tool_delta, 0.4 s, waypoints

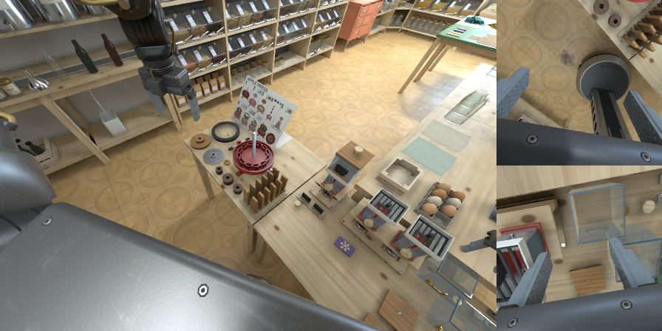R 700 601 107, 0 100 0, 67 0 -74, 66. L -204 325 442, 0 100 0, 95 0 -33, 110. Base. Camera 834, 0 80 61, 100 0 0

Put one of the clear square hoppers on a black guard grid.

R502537586500501507500 L500499500 B500500500
